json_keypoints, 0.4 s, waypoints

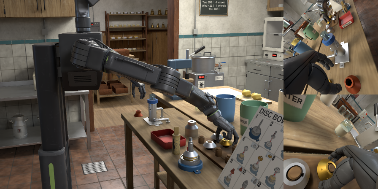R 652 -141 34, 0 0 -100, 87 -50 0, 55, tips 13 5 105, 20 73 106, 5 72 105, -8 34 55, -18 33 50. L 320 423 121, 0 0 -100, -71 71 0, 44, tips 13 -11 105, 20 -68 106, 5 -68 105, -9 -34 56, -18 -33 50. Base. Camera 157 -1349 546, 10 97 -23, 99 -11 -2
{"right": {"points": [652.4, -141.0, 153.6, 619.8, -122.7, 33.6, 684.4, -159.8, 33.5], "thumb": [12.5, 5.5, 104.7], "index": [20.0, 72.9, 105.6], "middle": [5.2, 72.2, 105.4], "ring": [-7.9, 33.6, 54.6], "little": [-17.9, 32.7, 49.6]}, "left": {"points": [319.7, 422.9, 241.5, 297.3, 445.4, 121.4, 342.8, 400.1, 121.6], "thumb": [12.7, -11.1, 104.5], "index": [19.6, -67.7, 105.5], "middle": [5.2, -68.0, 105.2], "ring": [-8.5, -34.1, 56.0], "little": [-18.2, -32.7, 50.5]}, "base": [0.0, 0.0, 0.000]}

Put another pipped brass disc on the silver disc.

{"right": {"points": [653.0, -141.1, 164.7, 626.9, -127.4, 44.7, 678.2, -155.6, 44.7], "thumb": [12.8, 14.9, 104.7], "index": [19.6, 68.2, 105.6], "middle": [5.2, 65.8, 105.1], "ring": [-7.9, 33.6, 51.6], "little": [-17.5, 32.7, 46.6]}, "left": {"points": [319.6, 422.9, 241.5, 297.1, 445.6, 121.4, 342.9, 400.0, 121.6], "thumb": [12.8, -10.8, 104.5], "index": [19.6, -67.9, 105.5], "middle": [5.2, -68.4, 105.3], "ring": [-8.6, -34.3, 55.9], "little": [-17.9, -32.7, 50.8]}, "base": [0.0, -0.3, 0.000]}
